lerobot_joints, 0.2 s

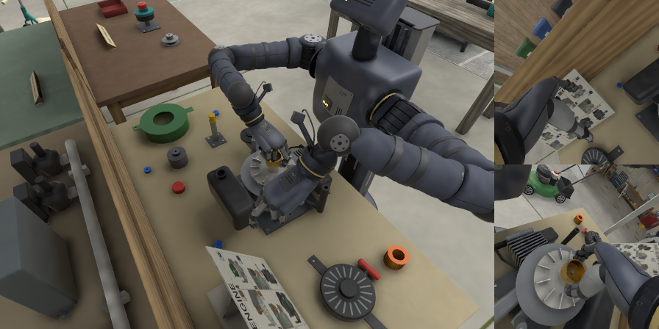R joints 92 20 -78 101 115 -70 -34, 394 66 955, 0 0 -100, -41 91 0, 58, tips 15 10 124, 24 83 126, 6 83 125, -10 40 66, -21 39 60. L joints 132 64 -105 108 90 -78 42, 521 300 1073, 0 0 -100, -100 3 0, 96, tips 15 12 123, 23 -106 124, 6 -106 125, -10 -40 66, -21 -39 60. Torso joints 570. Base. Camera 713 588 1639, -26 -59 -76, -89 45 -4
{"right_j1.pos": 92.3, "right_j2.pos": 20.1, "right_j3.pos": -78.5, "right_j4.pos": 101.0, "right_j5.pos": 114.6, "right_j6.pos": -70.3, "right_j7.pos": -33.8, "right_grip.pos": 60, "right_thumb_x.pos": 15.0, "right_thumb_y.pos": 10.3, "right_thumb_z.pos": 124.3, "right_index_x.pos": 24.0, "right_index_y.pos": 83.0, "right_index_z.pos": 125.8, "right_middle_x.pos": 6.3, "right_middle_y.pos": 83.3, "right_middle_z.pos": 125.2, "right_ring_x.pos": -9.5, "right_ring_y.pos": 40.4, "right_ring_z.pos": 65.7, "right_little_x.pos": -21.1, "right_little_y.pos": 38.8, "right_little_z.pos": 59.8, "left_j1.pos": 132.1, "left_j2.pos": 64.2, "left_j3.pos": -105.4, "left_j4.pos": 107.9, "left_j5.pos": 89.5, "left_j6.pos": -78.2, "left_j7.pos": 41.9, "left_grip.pos": 100, "left_thumb_x.pos": 15.1, "left_thumb_y.pos": 12.3, "left_thumb_z.pos": 123.0, "left_index_x.pos": 23.2, "left_index_y.pos": -105.6, "left_index_z.pos": 124.3, "left_middle_x.pos": 5.9, "left_middle_y.pos": -106.2, "left_middle_z.pos": 125.3, "left_ring_x.pos": -10.2, "left_ring_y.pos": -39.8, "left_ring_z.pos": 66.2, "left_little_x.pos": -21.1, "left_little_y.pos": -39.1, "left_little_z.pos": 59.9, "t1.pos": 569.6, "forward.pos": 0.0, "left.pos": 0.0, "turn_left.pos": 0.0}

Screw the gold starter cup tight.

{"right_j1.pos": 90.3, "right_j2.pos": 12.5, "right_j3.pos": -76.2, "right_j4.pos": 89.6, "right_j5.pos": 122.4, "right_j6.pos": -85.5, "right_j7.pos": -59.6, "right_grip.pos": 60, "right_thumb_x.pos": 15.0, "right_thumb_y.pos": 10.1, "right_thumb_z.pos": 124.3, "right_index_x.pos": 24.0, "right_index_y.pos": 83.1, "right_index_z.pos": 125.3, "right_middle_x.pos": 6.3, "right_middle_y.pos": 83.3, "right_middle_z.pos": 125.2, "right_ring_x.pos": -9.6, "right_ring_y.pos": 40.6, "right_ring_z.pos": 65.1, "right_little_x.pos": -21.3, "right_little_y.pos": 39.3, "right_little_z.pos": 59.6, "left_j1.pos": 132.1, "left_j2.pos": 64.2, "left_j3.pos": -105.4, "left_j4.pos": 107.9, "left_j5.pos": 89.6, "left_j6.pos": -78.2, "left_j7.pos": 41.9, "left_grip.pos": 100, "left_thumb_x.pos": 15.1, "left_thumb_y.pos": 12.0, "left_thumb_z.pos": 123.1, "left_index_x.pos": 22.6, "left_index_y.pos": -105.7, "left_index_z.pos": 124.2, "left_middle_x.pos": 5.5, "left_middle_y.pos": -106.2, "left_middle_z.pos": 125.3, "left_ring_x.pos": -10.2, "left_ring_y.pos": -39.9, "left_ring_z.pos": 65.6, "left_little_x.pos": -20.7, "left_little_y.pos": -39.1, "left_little_z.pos": 59.7, "t1.pos": 569.6, "forward.pos": 0.0, "left.pos": 0.0, "turn_left.pos": 0.0}
